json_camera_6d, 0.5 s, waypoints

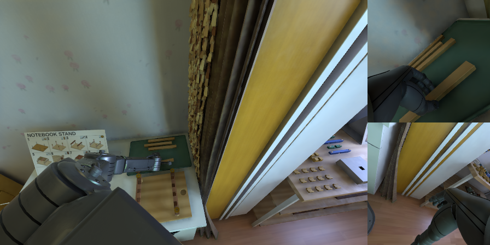R 312 678 539, -3 77 63, 31 -60 74, 81, tips 13 -10 103, 18 89 104, 3 90 105, -11 90 102, -24 88 86. L -160 251 926, -1 68 73, 22 72 -66, 15, tips 12 -23 105, 20 -50 105, 5 -50 105, -8 -34 51, -17 -33 47. Base. Head 35 45. Camera 1596, 0 -71 -70
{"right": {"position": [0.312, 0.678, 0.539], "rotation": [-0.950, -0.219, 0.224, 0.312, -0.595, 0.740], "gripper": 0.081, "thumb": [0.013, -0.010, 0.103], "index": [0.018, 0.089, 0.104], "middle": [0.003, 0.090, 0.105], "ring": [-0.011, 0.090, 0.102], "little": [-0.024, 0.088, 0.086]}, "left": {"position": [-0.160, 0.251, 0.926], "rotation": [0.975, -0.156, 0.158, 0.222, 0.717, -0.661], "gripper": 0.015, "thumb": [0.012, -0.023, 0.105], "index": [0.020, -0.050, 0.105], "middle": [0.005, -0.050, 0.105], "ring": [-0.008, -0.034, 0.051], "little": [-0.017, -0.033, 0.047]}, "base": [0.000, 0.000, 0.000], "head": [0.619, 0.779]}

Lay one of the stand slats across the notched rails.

{"right": {"position": [0.311, 0.677, 0.540], "rotation": [-0.950, -0.219, 0.224, 0.312, -0.596, 0.740], "gripper": 0.081, "thumb": [0.013, -0.010, 0.103], "index": [0.018, 0.089, 0.104], "middle": [0.003, 0.090, 0.105], "ring": [-0.011, 0.090, 0.102], "little": [-0.024, 0.088, 0.086]}, "left": {"position": [-0.160, 0.229, 0.905], "rotation": [0.975, -0.157, 0.158, 0.222, 0.718, -0.659], "gripper": 0.001, "thumb": [0.014, -0.041, 0.099], "index": [0.019, -0.044, 0.103], "middle": [0.005, -0.041, 0.101], "ring": [-0.008, -0.035, 0.048], "little": [-0.018, -0.034, 0.043]}, "base": [0.000, 0.000, 0.000], "head": [0.617, 0.779]}
